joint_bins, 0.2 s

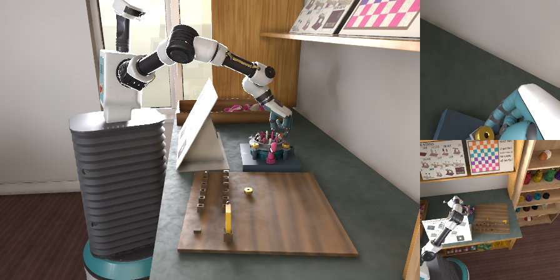R joints -23 120 80 -88 37 -126, 515 -548 92, 1 -1 -100, 75 -66 1, 11, tips 14 29 125, 15 66 127, 7 44 74, -10 40 66, -22 39 59. Torso joints 237. Base. Camera -189 -1459 477, 38 86 -34, 91 -41 -2

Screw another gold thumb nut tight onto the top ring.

128 128 128 128 128 128 0 129 133 126 129 123 125 128 128 126 128 128 126 129 128 126 128 128 128 128
